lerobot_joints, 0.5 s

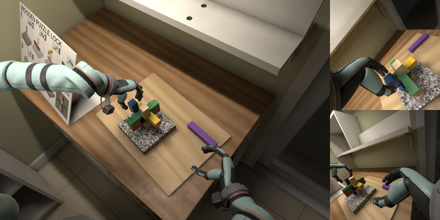R joints 31 35 -21 118 75 -57 72, 481 -36 912, -13 88 -46, 99 16 3, 45, tips 13 10 104, 18 68 105, 4 69 105. L joints 53 76 -42 125 77 -84 83, 500 246 899, -1 -2 -100, -100 9 1, 38, tips 12 -14 105, 18 -65 106, 4 -65 105. Torso joints 192. Base. Camera 270 -147 1507, 38 40 -84, 66 -75 -6
{"right_j1.pos": 30.7, "right_j2.pos": 35.2, "right_j3.pos": -21.5, "right_j4.pos": 118.3, "right_j5.pos": 75.0, "right_j6.pos": -56.7, "right_j7.pos": 71.9, "right_grip.pos": 56, "right_thumb_x.pos": 12.7, "right_thumb_y.pos": 10.5, "right_thumb_z.pos": 104.3, "right_index_x.pos": 18.1, "right_index_y.pos": 68.3, "right_index_z.pos": 105.0, "right_middle_x.pos": 3.7, "right_middle_y.pos": 68.7, "right_middle_z.pos": 105.5, "left_j1.pos": 53.4, "left_j2.pos": 75.9, "left_j3.pos": -42.1, "left_j4.pos": 125.1, "left_j5.pos": 77.2, "left_j6.pos": -83.8, "left_j7.pos": 83.0, "left_grip.pos": 47, "left_thumb_x.pos": 12.4, "left_thumb_y.pos": -14.1, "left_thumb_z.pos": 104.6, "left_index_x.pos": 17.7, "left_index_y.pos": -65.0, "left_index_z.pos": 105.6, "left_middle_x.pos": 3.9, "left_middle_y.pos": -64.9, "left_middle_z.pos": 105.3, "t1.pos": 191.6, "forward.pos": 0.0, "left.pos": 0.0, "turn_left.pos": 0.0}

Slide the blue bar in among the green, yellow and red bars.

{"right_j1.pos": 30.7, "right_j2.pos": 35.2, "right_j3.pos": -21.5, "right_j4.pos": 118.3, "right_j5.pos": 75.1, "right_j6.pos": -56.7, "right_j7.pos": 71.9, "right_grip.pos": 57, "right_thumb_x.pos": 12.9, "right_thumb_y.pos": 10.2, "right_thumb_z.pos": 104.3, "right_index_x.pos": 18.1, "right_index_y.pos": 68.5, "right_index_z.pos": 105.0, "right_middle_x.pos": 3.7, "right_middle_y.pos": 68.9, "right_middle_z.pos": 105.5, "left_j1.pos": 39.8, "left_j2.pos": 79.8, "left_j3.pos": -33.4, "left_j4.pos": 121.3, "left_j5.pos": 69.7, "left_j6.pos": -61.9, "left_j7.pos": 87.5, "left_grip.pos": 87, "left_thumb_x.pos": 12.4, "left_thumb_y.pos": 1.9, "left_thumb_z.pos": 104.6, "left_index_x.pos": 17.7, "left_index_y.pos": -81.0, "left_index_z.pos": 105.6, "left_middle_x.pos": 3.9, "left_middle_y.pos": -80.9, "left_middle_z.pos": 105.3, "t1.pos": 191.6, "forward.pos": 0.1, "left.pos": 0.0, "turn_left.pos": 0.0}
